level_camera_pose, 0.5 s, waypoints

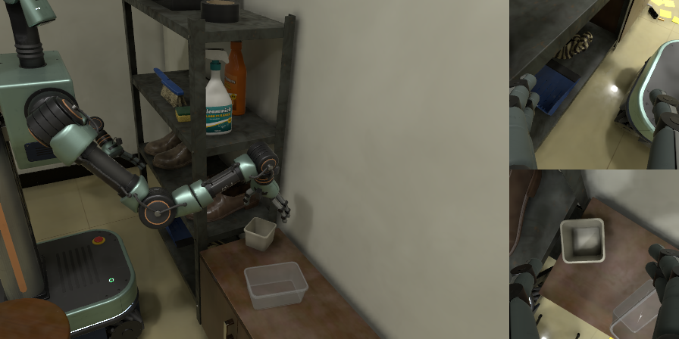R 74 757 1075, 11 95 30, 89 4 -46, 124, tips 0 -71 145, 12 70 146, -12 70 146. L -480 873 1462, 63 67 -39, -52 -1 -85, 126, tips 0 75 145, 12 -74 147, -12 -74 147. Camera 929, 2 49 87, 100 -5 0
R519689519511595530589504454124t500500500i500500500m500500500 L380718616563567461448499415126t500500500i500500500m500500500

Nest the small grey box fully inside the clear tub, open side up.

R519695519511595530589504454124t500499500i500501500m500501500 L380724616
